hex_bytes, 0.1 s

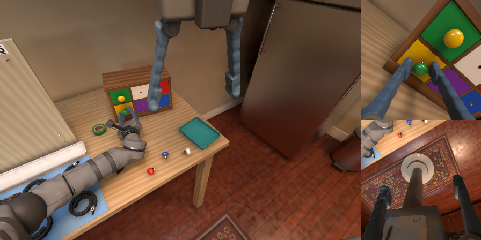R 24 175 238, 0 100 0, 96 0 27, 124. L -259 559 621, -36 12 93, 77 -53 37, 35. Camera 1430, 0 70 71, 100 0 0

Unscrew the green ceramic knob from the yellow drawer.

8008008008008008000007FA8007FC7FF804AA8B85
